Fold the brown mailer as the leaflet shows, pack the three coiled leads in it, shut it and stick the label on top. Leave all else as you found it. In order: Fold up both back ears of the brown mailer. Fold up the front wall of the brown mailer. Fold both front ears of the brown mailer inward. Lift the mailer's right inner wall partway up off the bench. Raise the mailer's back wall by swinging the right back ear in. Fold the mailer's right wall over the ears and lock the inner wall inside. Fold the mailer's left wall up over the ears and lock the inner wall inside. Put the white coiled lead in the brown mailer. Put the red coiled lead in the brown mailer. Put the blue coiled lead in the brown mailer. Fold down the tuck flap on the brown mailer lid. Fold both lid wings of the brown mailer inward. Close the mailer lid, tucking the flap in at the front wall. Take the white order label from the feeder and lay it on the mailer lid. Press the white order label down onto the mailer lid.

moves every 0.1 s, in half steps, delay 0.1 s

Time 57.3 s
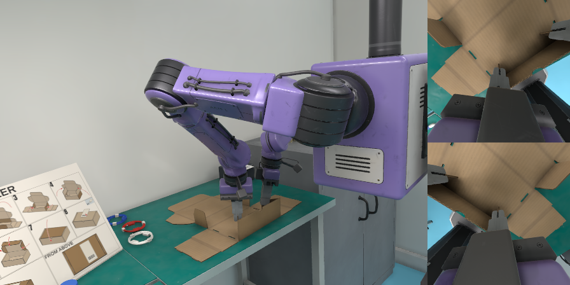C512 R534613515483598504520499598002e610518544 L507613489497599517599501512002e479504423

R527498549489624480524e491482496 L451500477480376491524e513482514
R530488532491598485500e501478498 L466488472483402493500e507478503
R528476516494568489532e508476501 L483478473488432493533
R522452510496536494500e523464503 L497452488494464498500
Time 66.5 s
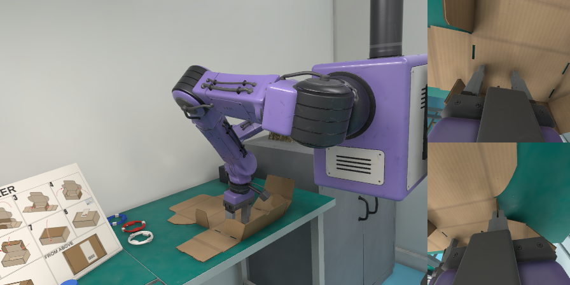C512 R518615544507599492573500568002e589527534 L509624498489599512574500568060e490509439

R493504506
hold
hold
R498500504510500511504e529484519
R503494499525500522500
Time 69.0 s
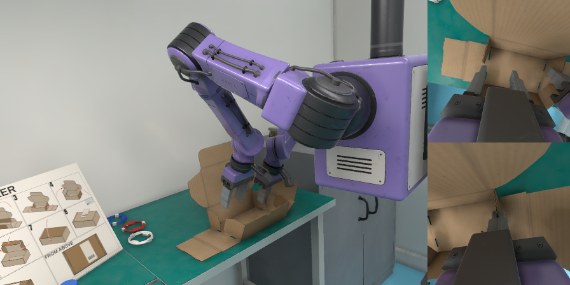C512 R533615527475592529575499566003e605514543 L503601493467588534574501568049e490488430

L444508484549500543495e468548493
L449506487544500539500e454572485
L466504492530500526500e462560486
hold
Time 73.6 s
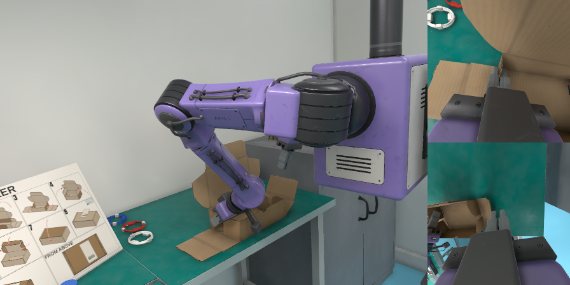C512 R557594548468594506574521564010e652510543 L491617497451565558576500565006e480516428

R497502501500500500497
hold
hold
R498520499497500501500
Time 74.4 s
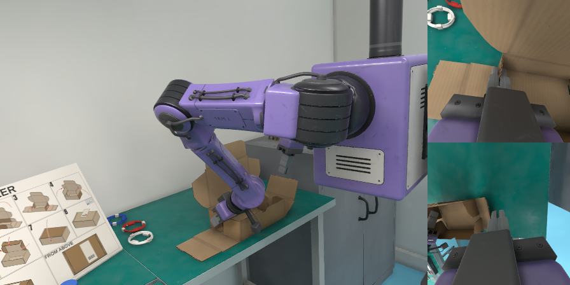C512 R557601547464593503573526563004e651513543 L491617497451565558576500565006e480516428

R471572477486500518500e476534509
R461562468486500518500e467534510
R460550467487500516500e467530510
R464528472491500511500e473518508
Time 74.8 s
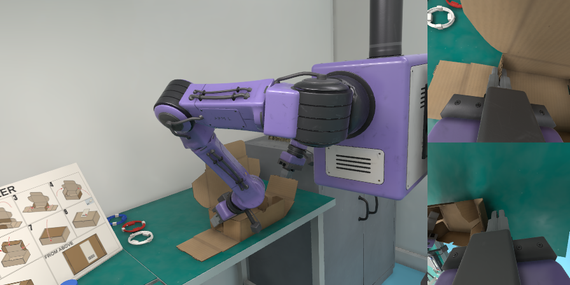C512 R552614543454589495570540559004e646519545 L491617497451565558576500565006e480516428

R469504476494500508500
R475486483496502509500
R478480486499504513500
R479478489503508519500
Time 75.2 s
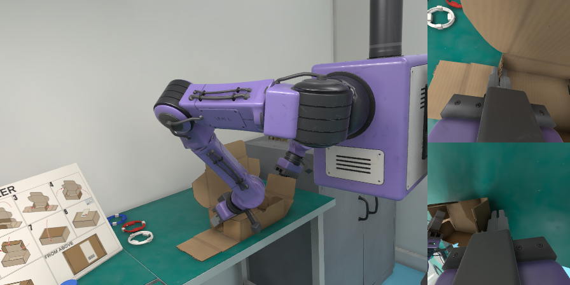C512 R548615539450586492568545558004e644520546 L491617497451565558576500565006e480516428

R477478488505512524500
R474480484505514528500
R470482483506516531500
R470486483506516531500
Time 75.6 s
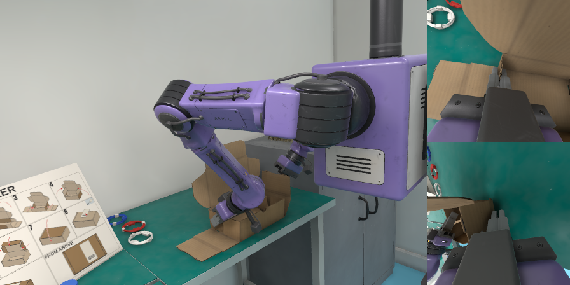C512 R543610536436577499564554554004e650525544 L491617497451565558576500565006e480516428

R470488483505516528500
R474480484503516528500
R474472484504516526524e524554480
R474476484504514521500e525570472
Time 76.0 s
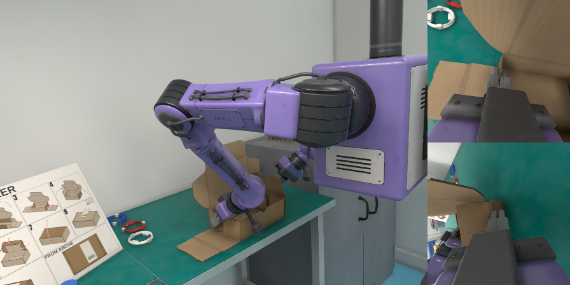C512 R539608533425565508559563550003e653533542 L491617496451565558576499565006e480516428

R472488484504510517500e523588462
R471498481502508512524e512588462
R466500477502504505500e491566475
R468506478505502498509
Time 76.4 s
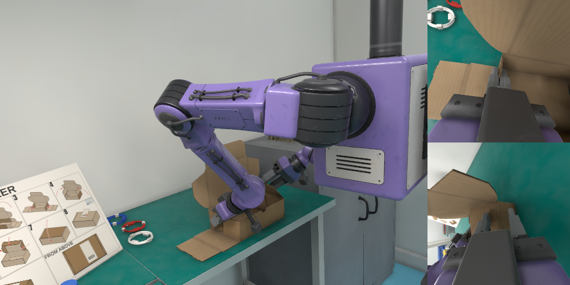C512 R534604529418555516555569547051e657550535 L491617496451565558576500565006e480516428

R475516483509500489500
R486528492513500484500
R491534496518500479500
R494536498523500473500
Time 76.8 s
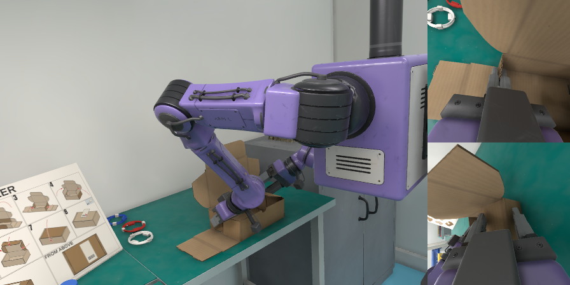C512 R530607527422559520560562551060e651554535 L491617496451565558576500565006e480516428

R496534500527500468500
R499530502528500464495
R502528505528500466500
R506526507527500468495
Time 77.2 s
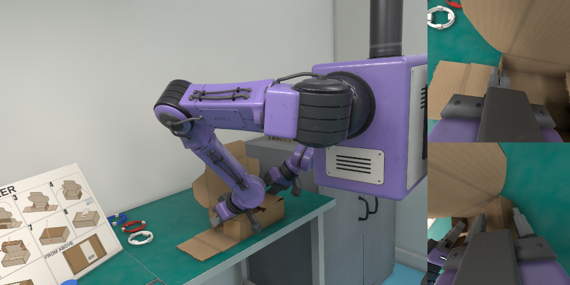C512 R530612526435569530570540560056e643557535 L491617496451565558576500565006e480516428

R507522509527500468500
R507518509528500464495
R507516509533500458500
R507512509533500460495e443526486
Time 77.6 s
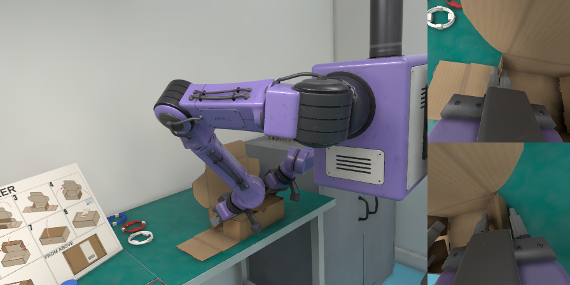C512 R531616528450575543575513565046e634560535 L491617496451565558576500565006e480516428

R507508509528500466500
R507504509518502479495
R507504509509502489500
R505504509504500495495
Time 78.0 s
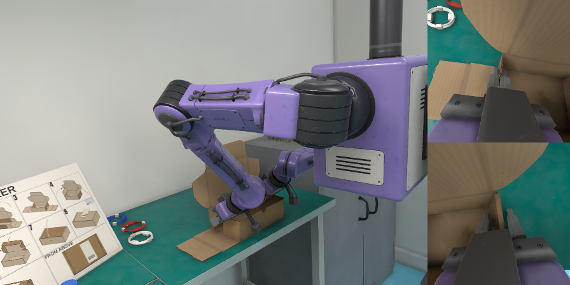C512 R533617528464575555575489565037e628563533 L491617496451565558576500565006e480516428

hold
R504504511501500498495
R504504511501502498500 L496514498502498501500
R504504511501502498495
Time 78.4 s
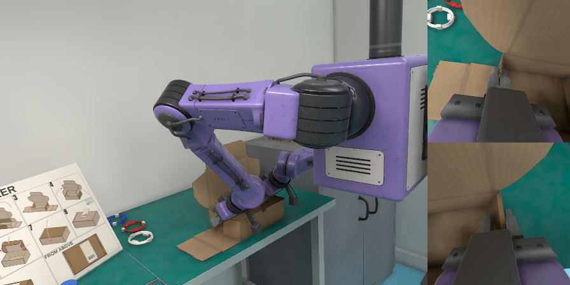C512 R533617528463575555575489565029e628563533 L491617496451565558576500565006e480516428

hold
R502508510502502496495
R502514510
R502522510503502497495
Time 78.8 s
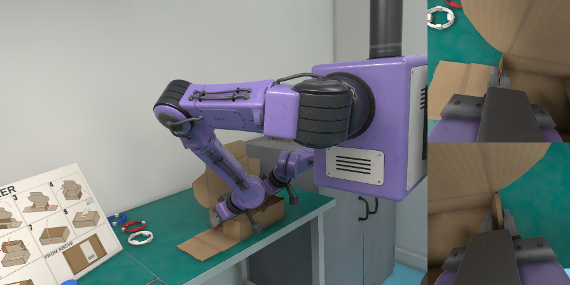C512 R533617528464575555575489565024e628563533 L491617496451565558576500565006e480516428

R502532510
R503536508502502496495
hold
R498524504500502496495
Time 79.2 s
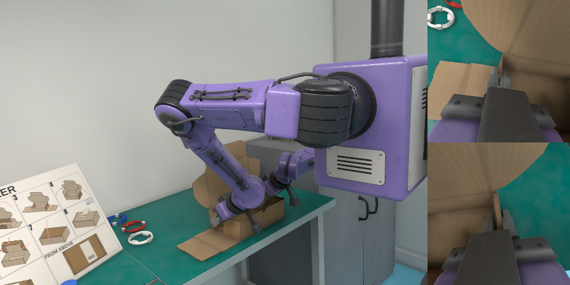C512 R533619529463575555575489565019e628563533 L491617496451565558576500565006e480516428

L496514498
hold
hold
R498536506502500496504
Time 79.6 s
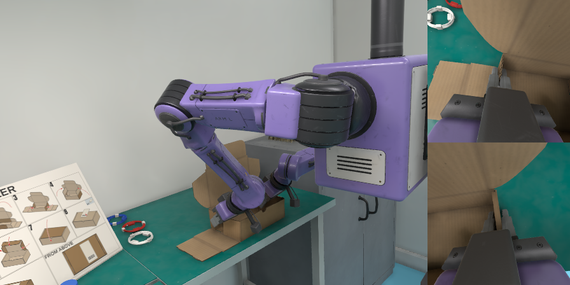C512 R534619529463575555575489565017e628563533 L491617496451565558576500565006e480516428

R498550506
R498550506
R496542505
R495522507
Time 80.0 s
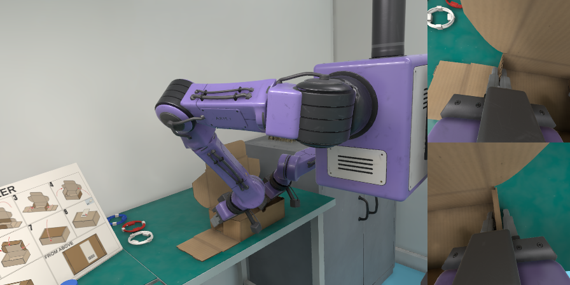C512 R534620529465577553574489566021e628562533 L491617496451565558576500565006e480516428

R495504507e501512492
R494500508
R494502508 L496514498
hold
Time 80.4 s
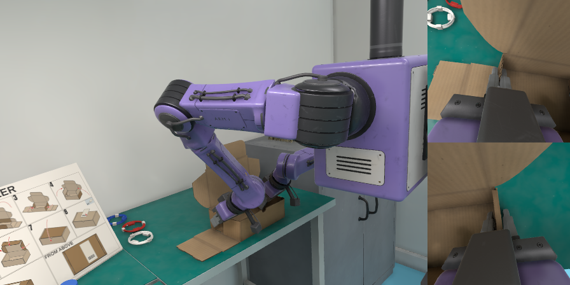C512 R534619529465577553574488566021e628563533 L491617496451565558576500565006e480516428

hold
hold
R496504505
R496500505
R496494505
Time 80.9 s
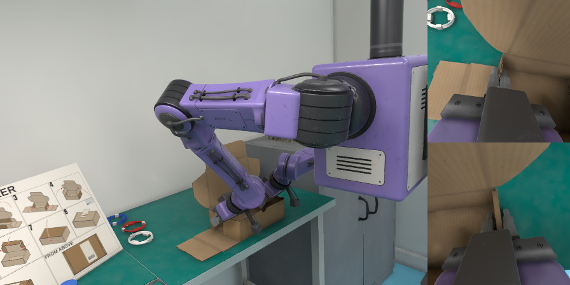C512 R534619529465576555574487566021e628563533 L491617496451565558576500565006e480516428

R496488505
hold
R497494503502502501500
hold
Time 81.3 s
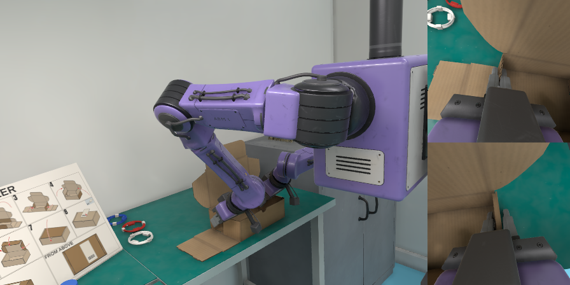C512 R534617529465575555575487565021e628563533 L491617496451565558576500565006e480516428

R497500501500500500495
R497502501
R499502502500500500497
hold
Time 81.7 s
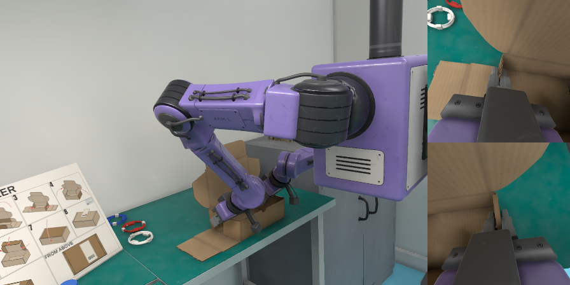C512 R533617529465575556575487565017e628563533 L491617496451565558576500565006e480516428

R499504502
R499508502
R499514502
R499522502
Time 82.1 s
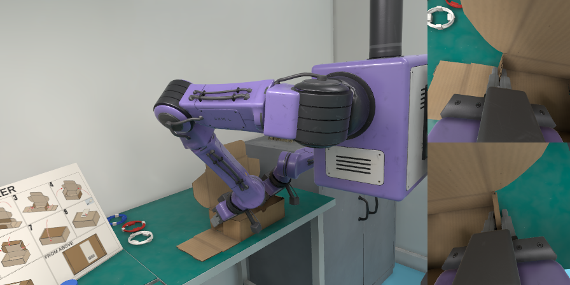C512 R533617529464575555575488565016e628563533 L491617496451565558576500565006e480516428

R499530502
R499530502501502498497
hold
hold
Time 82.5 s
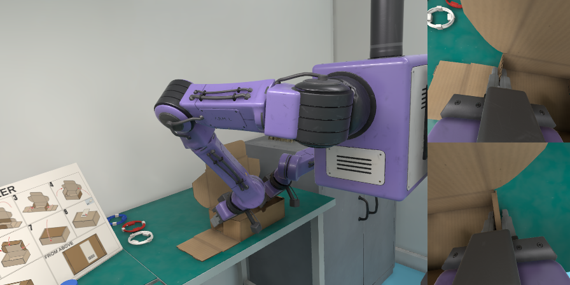C512 R533619529463575555575489565017e629563533 L491617496451565558576500565006e480516428

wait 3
R499536502502502496504
R499550502
R499552502
R498542504
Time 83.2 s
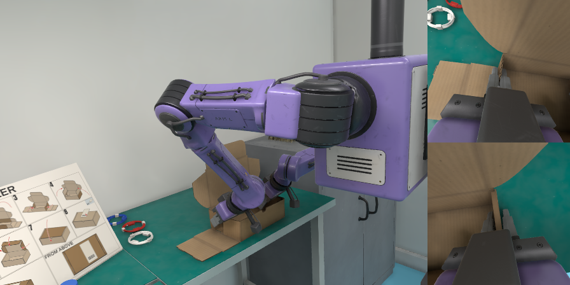C512 R534620529464576554575489565020e628563533 L491617496451565558576500565006e480516428

R494504504500500500500 L494506504498500499500
R493504506502500501500
hold
hold
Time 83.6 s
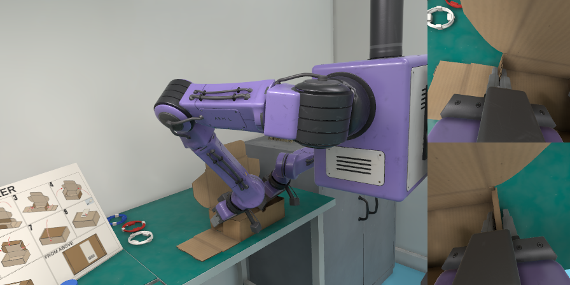C512 R533620529466579551574490566021e628562534 L491617496452566558577500564006e480516428

hold
R498508506 L496506505
hold
R498504504506502502500
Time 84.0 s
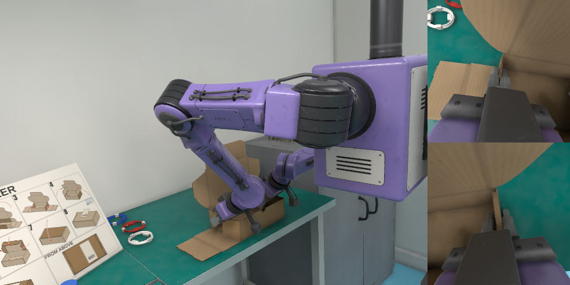C512 R533620529465578552575489566021e628562534 L491617496451565558576500565006e480516428

R498500506509504504500
R498494504509502504500
R499488502507502503500
R499490502504500502495
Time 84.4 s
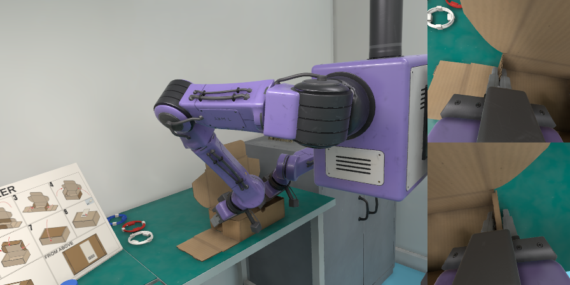C512 R533619529465575556575488564021e628562533 L491617497451565558576500565006e480516428

R497494501 L495506502
R497500501500500500496
hold
R499504502
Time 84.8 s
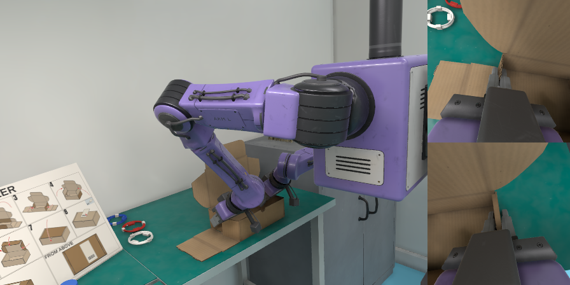C512 R533618529464575556576488564016e628562534 L491617497451565558576500565006e480516428

R498508504
R498516504
R498524504
R499530502
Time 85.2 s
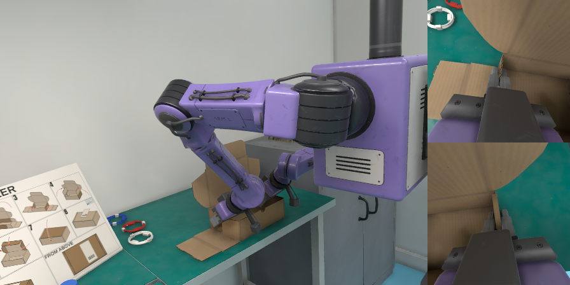C512 R533618529463574556575489565016e628562534 L491617497451565558576500564006e480516428

hold
hold
hold
hold
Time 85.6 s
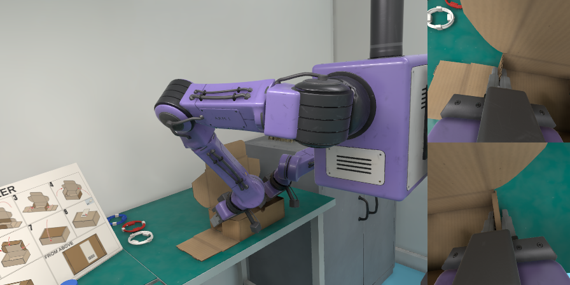C512 R533619529463575555576489565017e628562534 L491617497451565558576500564006e480516428

R498542504503502497510e495518487
R498556504503502497504e492522483
R498560504
R494506504498500499500 L494506504
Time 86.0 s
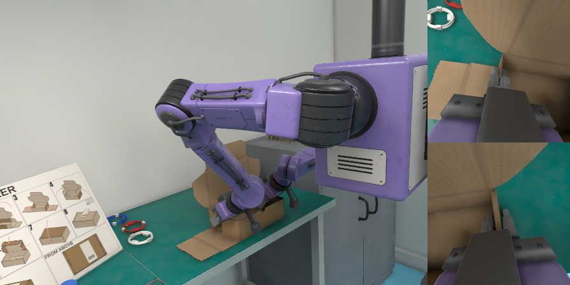C512 R534620529464576554575489565021e628563533 L491617497451565558576500565006e481516429

R493504506
hold
hold
hold
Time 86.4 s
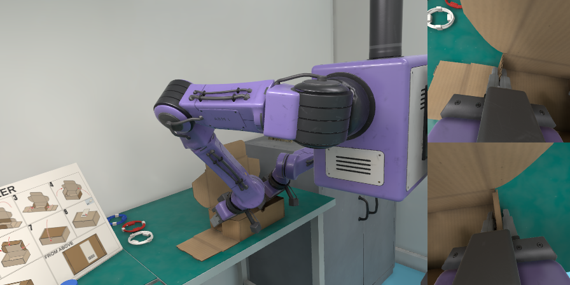C512 R533620529464577553575490565021e628562534 L491617497451565558577500564006e480516428

R498508506504500502495 L494506504498500499516
R498516506 L496504505
R498522506502500501495 L498494504
R500524504503502499495 L503466499
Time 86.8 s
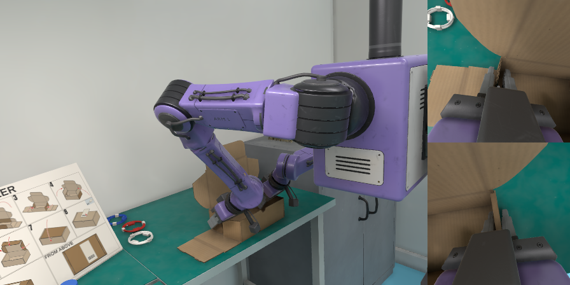C512 R533620529463577553575490566017e628562534 L491617497451566558577500564022e481516429

L502438494499500497503
R500524504 L497426486491498490500
L493432475482500481507
L489456465469500471500
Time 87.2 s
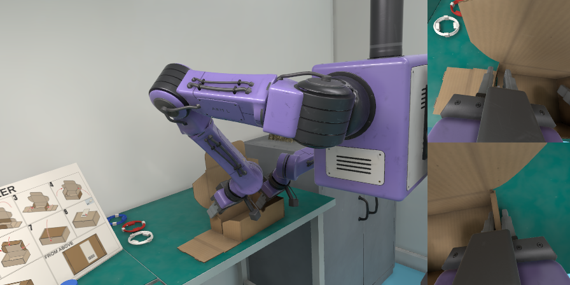C512 R533620529463577552575491566016e628562534 L491605494455571554576499564032e479504423

L486482457459500463506
L485498454455500457500
L483504453456500455507
L481506453456500455500e508466482
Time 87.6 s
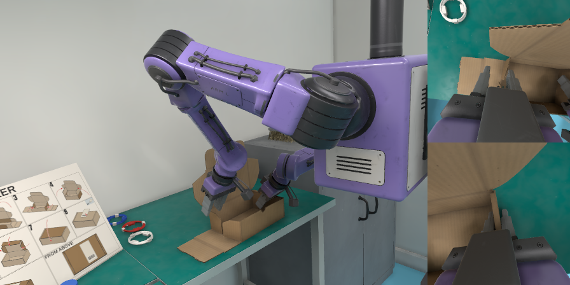C512 R533620529463577552575491566016e628562534 L489603485475591533576498565045e481490417

L477510453457500458508e485504470
L466524448459500458500
L455542442464502463505
L447562447476504474500
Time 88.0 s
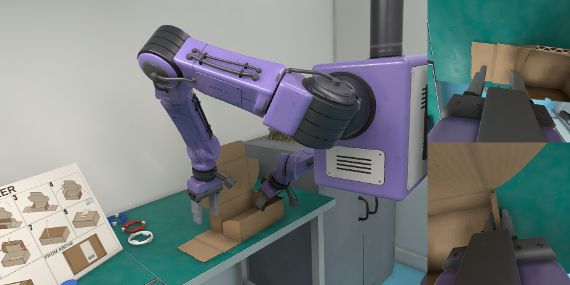C512 R533620529463577552575491566016e628562534 L484605477496599511576495565058e479491412

L445576455488508488500
L461576470494514498500
L477562482498518499500e489542500
L492538492500514500500e494526499
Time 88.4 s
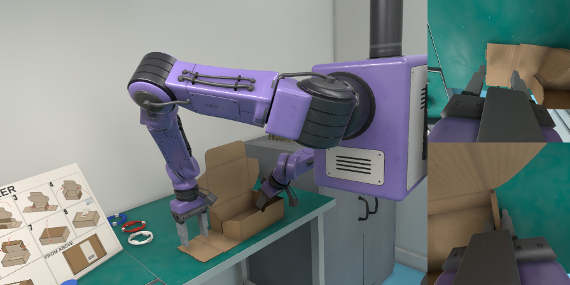C512 R533620529463577552575491566016e628562534 L476619468505600503580494560058e473504409

L496518498e496514498
Le498506499
hold
L498502504
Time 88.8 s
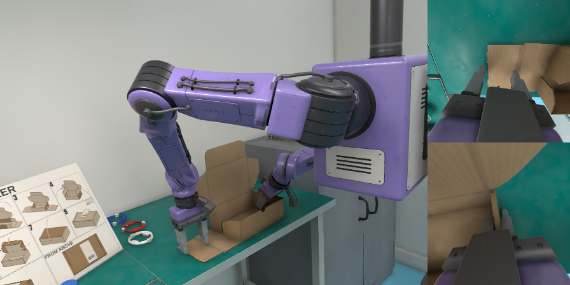C512 R533620529463577552575491566016e628561534 L476621468505600503582494557058e472506408

L499502502
L504504495500498500500
L508506491500496500500
L508518492500496500500
L503528497
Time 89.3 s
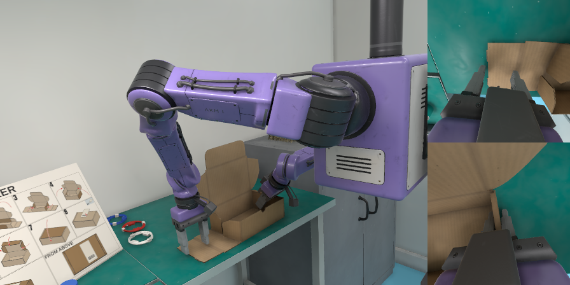C512 R533620529463577552575491566016e628561534 L477621467505600503581494558058e472506408

L501526503
L502514505
L505506509
L510506513
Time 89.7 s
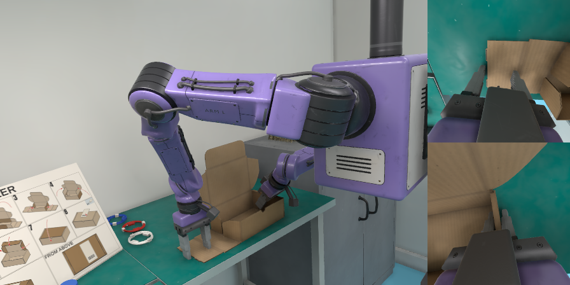C512 R533620529463577552575491566016e628561534 L478624466504600503581495559059e473507410

L510504513
L507500514503500499500
L504490511517498507500
L503476512530498515500e503456477
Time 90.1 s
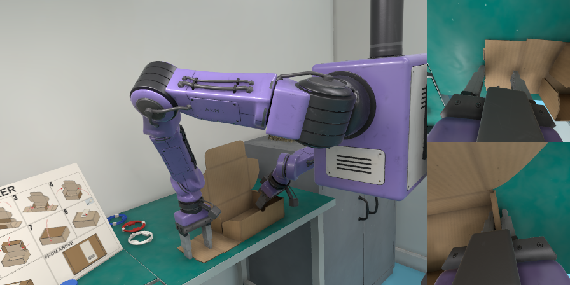C512 R533620529463577552575491566016e628561534 L478624467503600503581496559059e473505411

L507458514543496512500
L513448516548496501500
L519448521536490492500
L522452525521486487493
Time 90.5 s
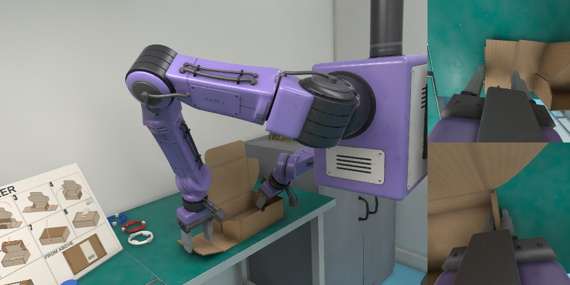C512 R533620529464577552575491566016e628561534 L479617468496596529579486559059e473498400

L525466528500486485500
L526480531486492483481
L520500524477498483500
L513514516477502488482
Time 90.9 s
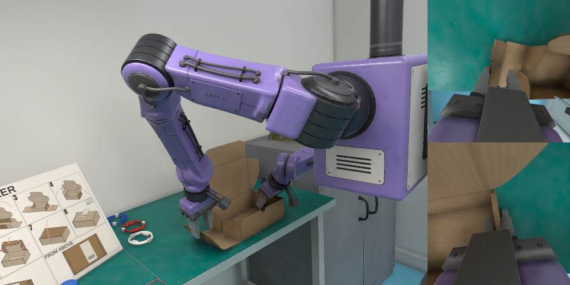C512 R533620529464577552575491566016e628561534 L483610472501596528573480565036e474495404

L502520505482502492500
L496514500488502497494
L496500500491500501500
L499484506493500506488
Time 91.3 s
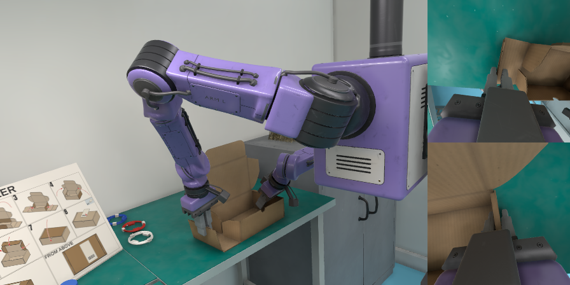C512 R533620529464577552575491566016e628561534 L484613473506598517573484566013e474497407

L506466511492500509500
L511454516490500513500
L518448525487500514500e534454537
L527448533487500516500e541456546
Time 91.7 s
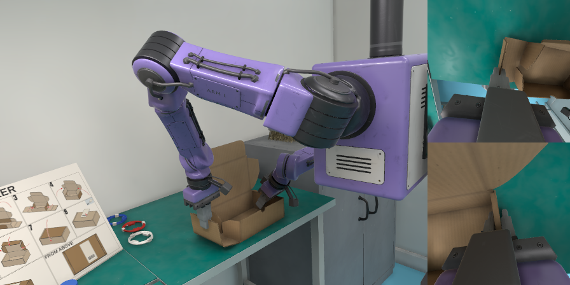C512 R533620529463577552575491566016e628561534 L486606474500599511574492567002e479490412

L535454541487500516500e547462557
L540464543487500516500e551468563
L538476543490498513500
L534486538494498508500
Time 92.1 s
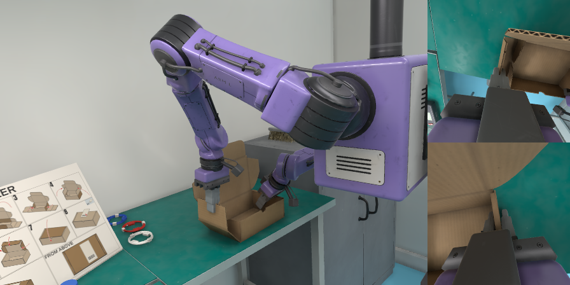C512 R533620529464577552575491565016e628562534 L493598481490599501574507567002e488484423

L516496522506498496500
L499500508515498485524
L479496489521498481500
L463486475519498480516
